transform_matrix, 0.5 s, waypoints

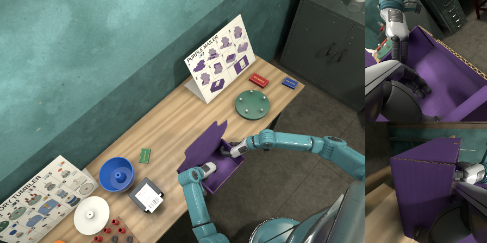R 608 -99 837, 76 1 -65, -1 100 0, 17, tips 17 34 123, 22 68 126, 4 65 124. L 575 61 817, -1 0 -100, -3 100 0, 43, tips 16 -18 124, 21 -75 125, 4 -77 125. Base. Camera 327 288 2067, 39 -24 -89, -69 -71 -11
right matrix: -0.651 -0.009 0.759 0.608 -0.007 1.000 0.006 -0.099 -0.759 -0.001 -0.651 0.837; gripper: 0.017; thumb: 0.017 0.034 0.123; index: 0.022 0.068 0.126; middle: 0.004 0.065 0.124
left matrix: -1.000 -0.025 -0.012 0.575 -0.025 1.000 -0.004 0.061 0.012 -0.004 -1.000 0.817; gripper: 0.043; thumb: 0.016 -0.018 0.124; index: 0.021 -0.075 0.125; middle: 0.004 -0.077 0.125
base: 0.000 0.000 0.000

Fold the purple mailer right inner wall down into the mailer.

right matrix: -0.650 -0.005 0.760 0.612 -0.004 1.000 0.003 -0.102 -0.760 -0.002 -0.650 0.843; gripper: 0.001; thumb: 0.016 0.051 0.117; index: 0.020 0.047 0.120; middle: 0.004 0.058 0.122
left matrix: -0.999 -0.025 -0.023 0.573 -0.025 1.000 0.008 0.065 0.023 0.009 -1.000 0.802; gripper: 0.044; thumb: 0.015 -0.018 0.124; index: 0.022 -0.077 0.126; middle: 0.004 -0.077 0.126
